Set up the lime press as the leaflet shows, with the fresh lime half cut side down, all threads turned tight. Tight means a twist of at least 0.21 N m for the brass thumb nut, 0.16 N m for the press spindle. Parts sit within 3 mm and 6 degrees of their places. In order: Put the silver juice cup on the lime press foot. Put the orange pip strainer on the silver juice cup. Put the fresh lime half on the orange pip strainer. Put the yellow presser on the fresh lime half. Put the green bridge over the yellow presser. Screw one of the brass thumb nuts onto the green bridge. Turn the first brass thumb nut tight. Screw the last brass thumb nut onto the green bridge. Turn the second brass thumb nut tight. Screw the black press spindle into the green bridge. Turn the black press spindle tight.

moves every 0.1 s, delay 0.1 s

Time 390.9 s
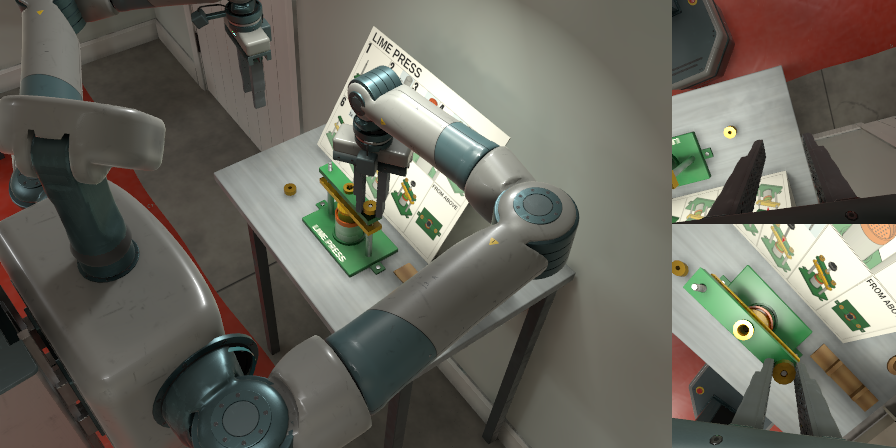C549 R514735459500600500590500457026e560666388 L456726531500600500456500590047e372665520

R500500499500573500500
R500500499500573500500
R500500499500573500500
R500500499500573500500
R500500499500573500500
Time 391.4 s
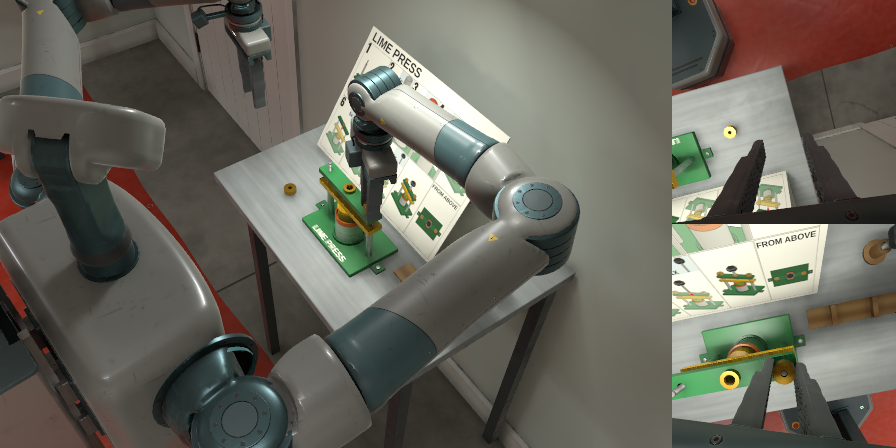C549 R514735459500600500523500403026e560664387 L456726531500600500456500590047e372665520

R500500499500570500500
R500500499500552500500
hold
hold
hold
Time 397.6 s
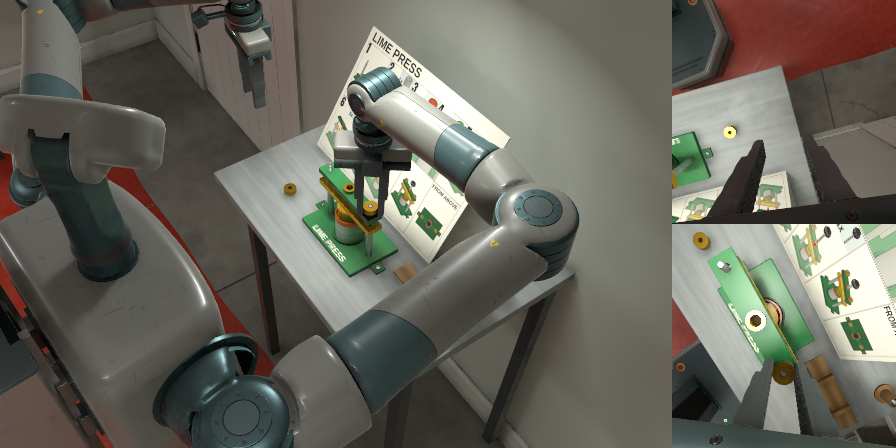C549 R514735459500600500599500483026e561667388 L456726531500600500456500590047e372665520

R500499499500573500500
R500499499500573500500e498491501
R500499499500573500500
R500499499500573500500
R500499499500573500500
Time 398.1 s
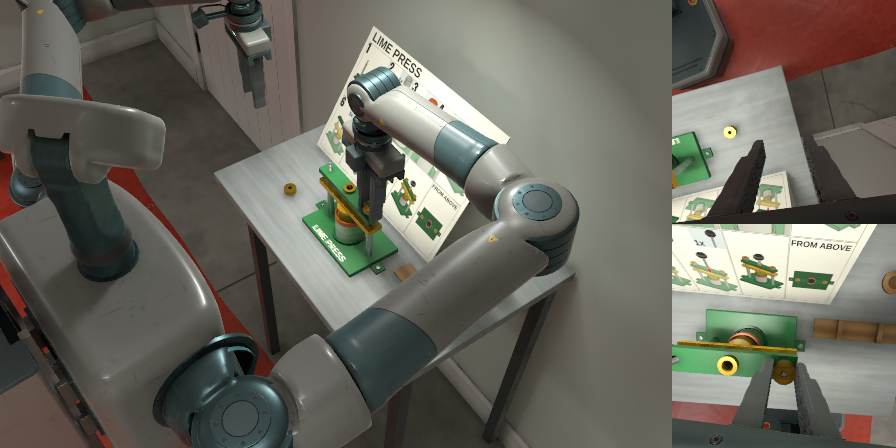C549 R514735459500600500540500408026e560664388 L456726531500600500456500590047e372665520

R500499499500572500500
R500499499500569500500
R500498499500551500500
hold
hold
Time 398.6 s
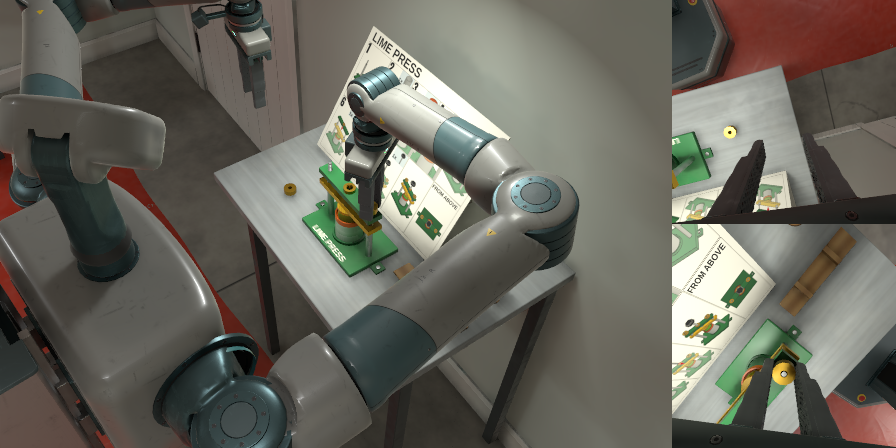C549 R514735459500600500456500410026e560661388 L456726531500600500456500590047e372665520

hold
hold
hold
R500498499500500500513
hold
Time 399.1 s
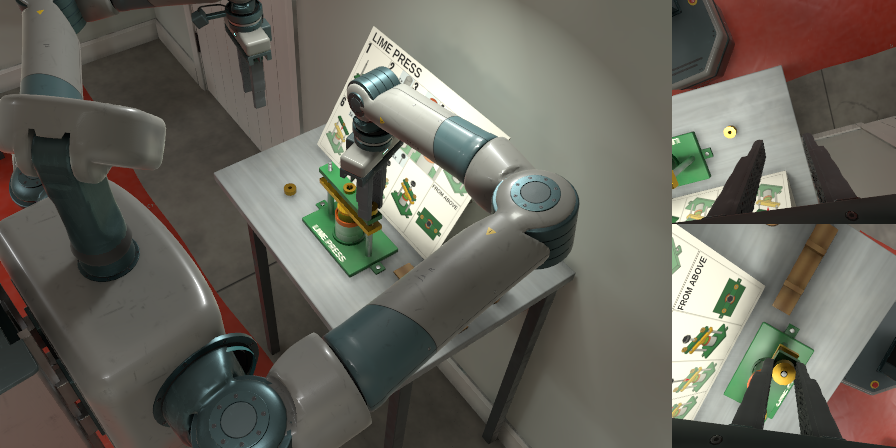C549 R514735459500600500442500419026e560661388 L456726531500600500456500590047e372665520

hold
hold
R500500498500497500500
R500500498500479500500
R500500498500457500500
R500499498500440500500
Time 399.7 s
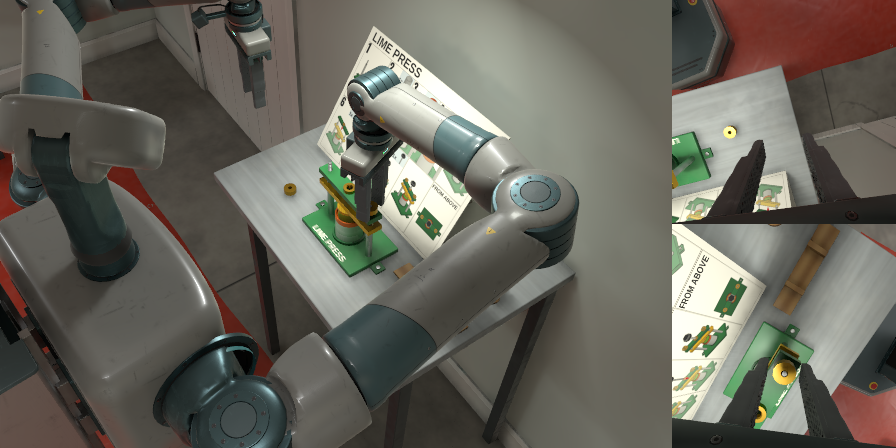C549 R514735459500600500445500416039e560661388 L456726531500600500456500590047e372665520

R500499499500431500500
R500499498500429500500
R500499499500428500500
R499499499501428500500
R500499499501427500500
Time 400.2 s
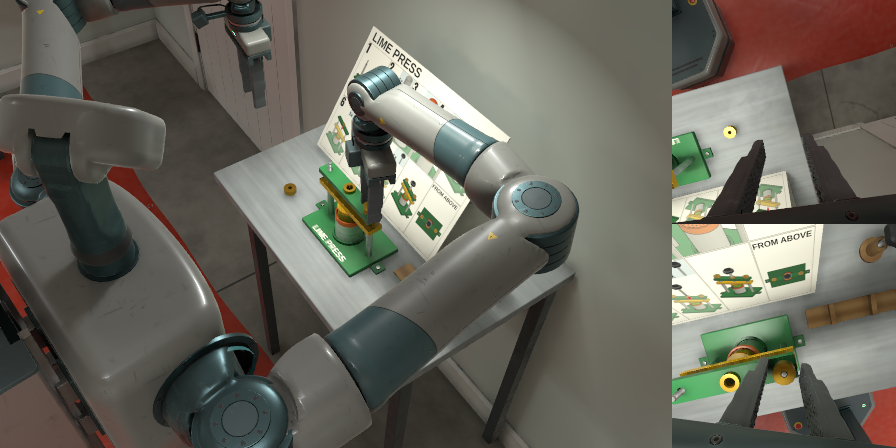C549 R514735459500600500529500404039e560664388 L456726531500600500456500590047e372665520

R500499498500427500500
R500499498500427500500
R499499498500428500500
R499499499500428500500
R500499499500428500500
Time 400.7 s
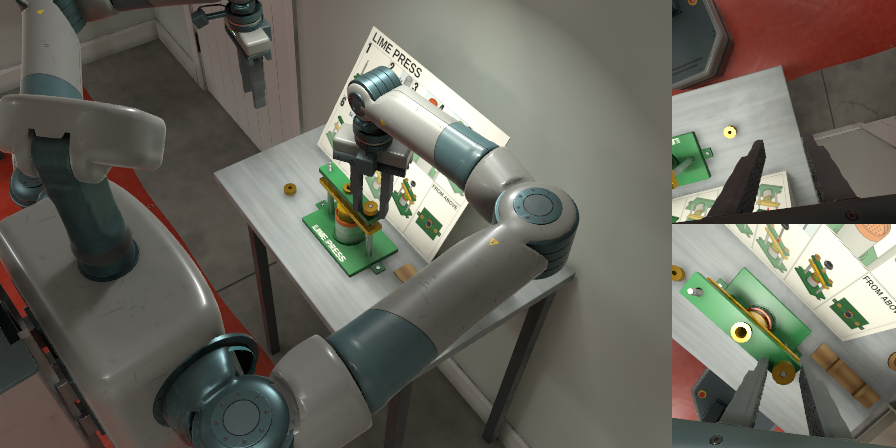C549 R514735459500600500596500471039e560667388 L456726531500600500456500590047e372665520

R500499499500427500500
R500499499500427500500
R500499498500427500500
R500499498500428500500
R500500498500428500500
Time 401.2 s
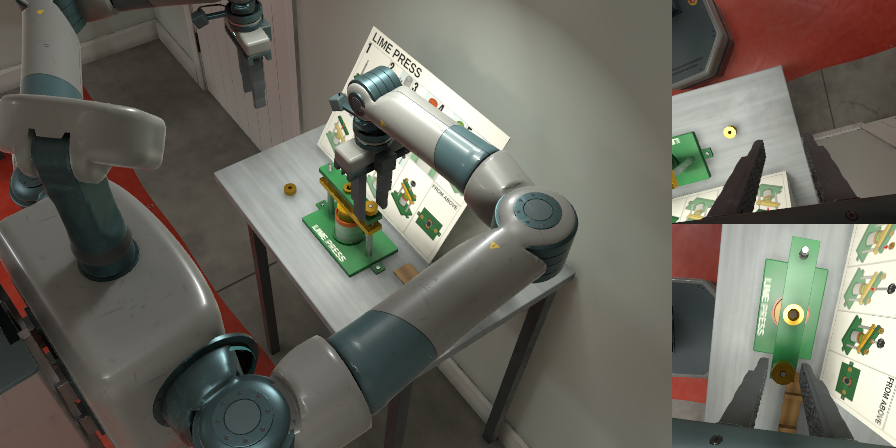C549 R514735459500600500577500564039e561669388 L456726531500600500456500590047e372665520

R500500498500428500500
R500499499500427500500
R500499499500427500500
R499499499500427500500
R499499499500428500500
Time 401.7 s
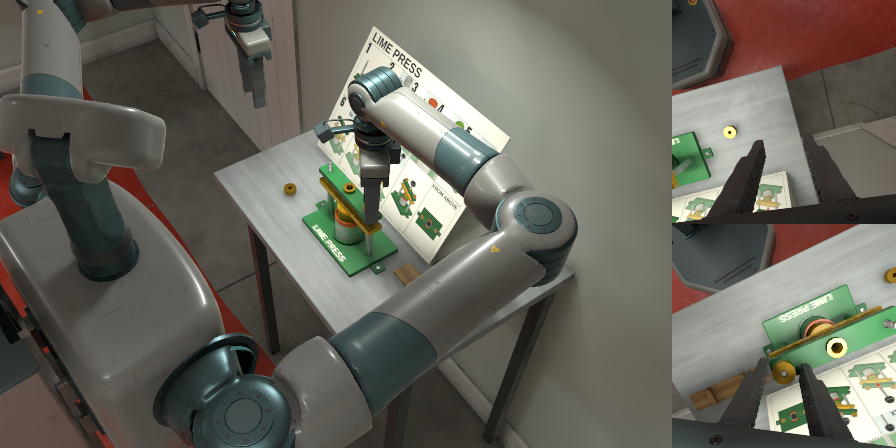C549 R514735459500600500490500599039e561671388 L456726531500600500456500590047e372665520

R499499499500431500500
R500499498500449500500
hold
hold
R500499499500496500461
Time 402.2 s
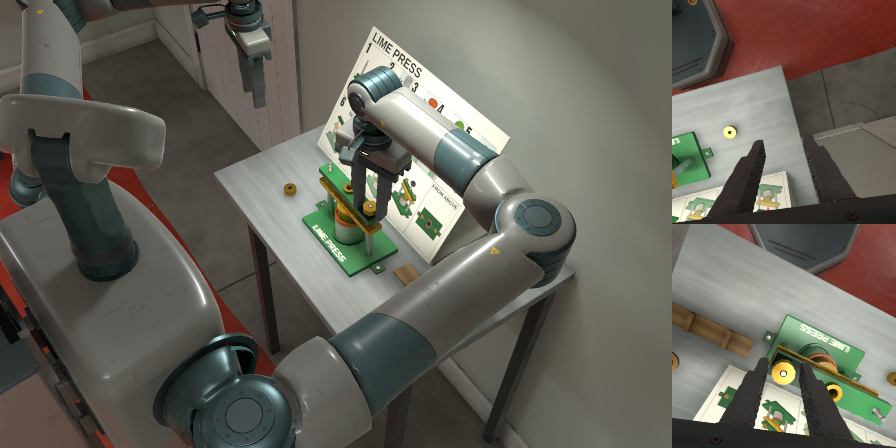C549 R514735459500600500423500563039e561672388 L456726531500600500456500590047e372665520

hold
hold
hold
R500499499500504500500
R500499499500522500500e499496501
R500499499500544500500
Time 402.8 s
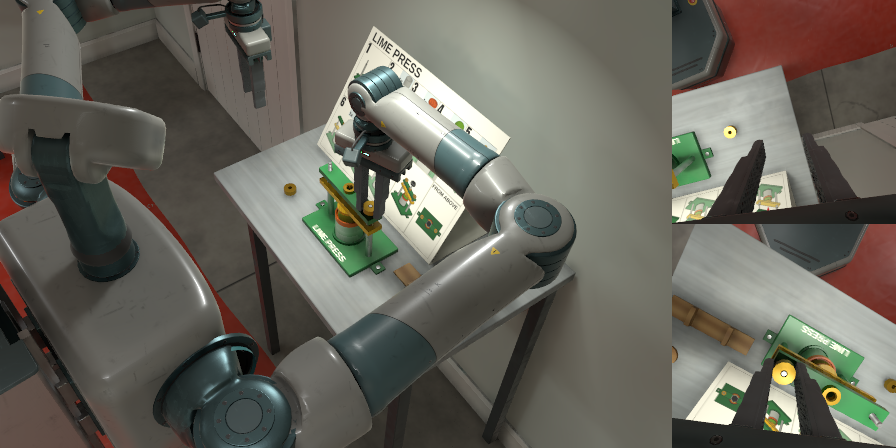C549 R514735459500600500419500559026e561672388 L456726531500600500456500590047e372665520

R500499499500561500500
R500499499500569500500
R500499499500571500500
R500499499500572500500
R500499499500573500500
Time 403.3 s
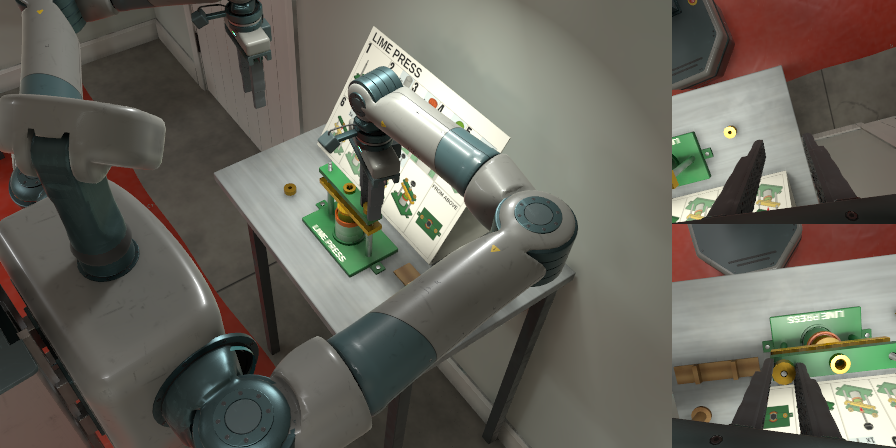C549 R514735459500600500479500598026e561670388 L456726531500600500456500590047e372665520

R500499499500573500500
R500499499500573500500
R500499499500573500500
R500499499500573500500
R500499499500573500500
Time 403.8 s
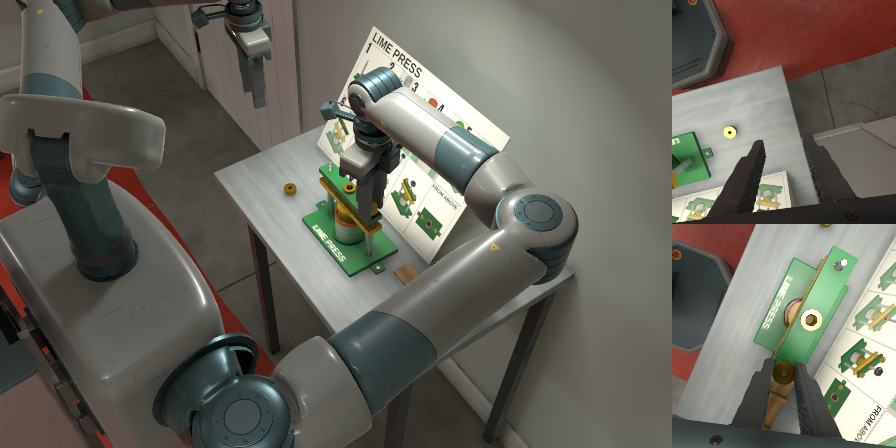C549 R514735459500600500570500572026e561669388 L456726531500600500456500590047e372665520

R500499499500572500500
R500499499500572500500e498494502
R500499499500572500500
R500499499500573500500
R500499499500573500500
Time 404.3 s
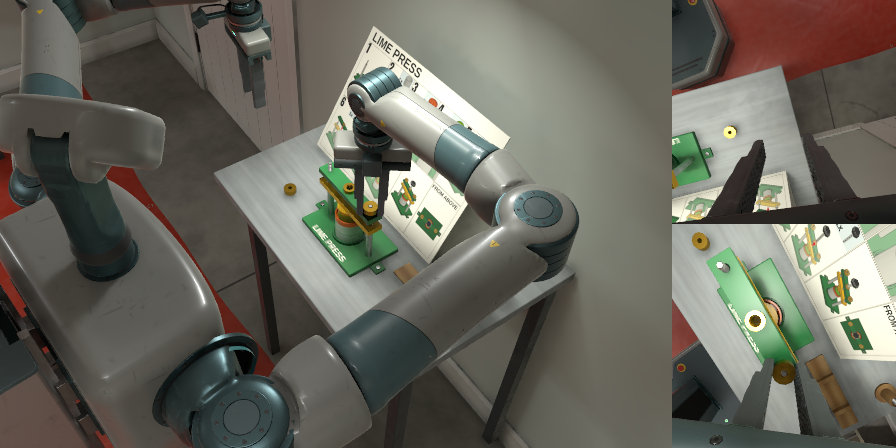C549 R514735459500600500598500482026e561667388 L456726531500600500456500590047e372665520

R500498499500573500500
R500498499500573500500
R500498499500573500500
R500498499500573500500e498492501
R500498499500573500500
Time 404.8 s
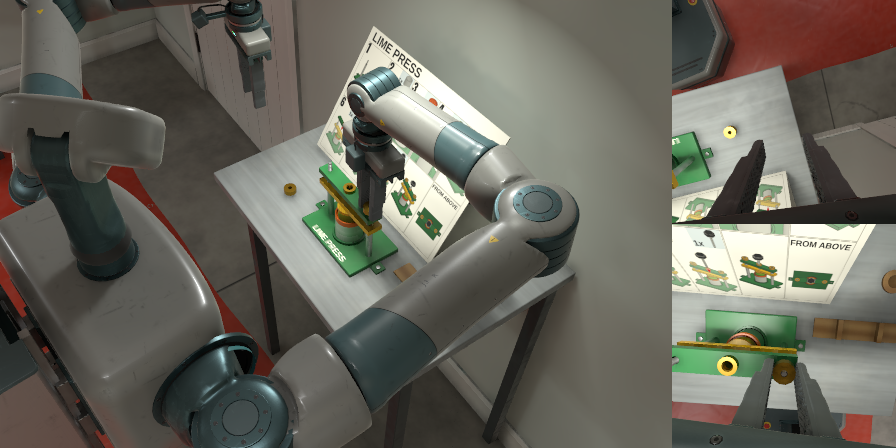C549 R514735459500600500540500408026e560665388 L456726531500600500456500590047e372665520

R500498499500573500500
R500498499500569500500
R500498499500551500500
hold
hold
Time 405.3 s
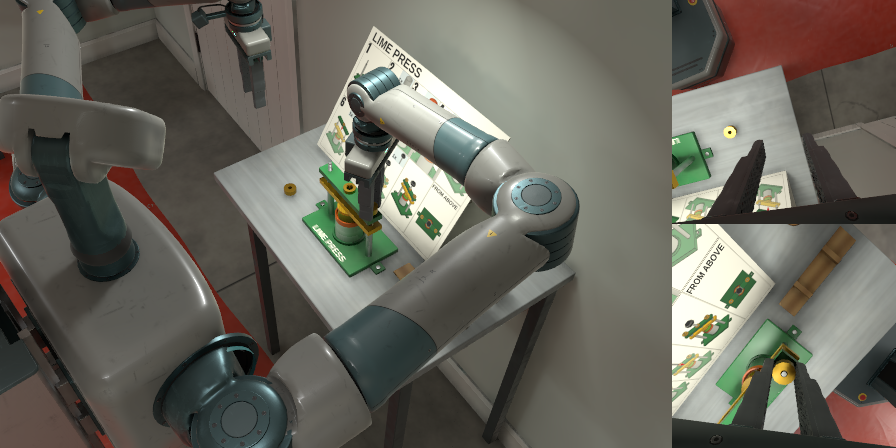C549 R514735459500600500455500410026e560662388 L456726531500600500456500590047e372665520

R500498499500504500500
hold
hold
hold
R500498499500500500513
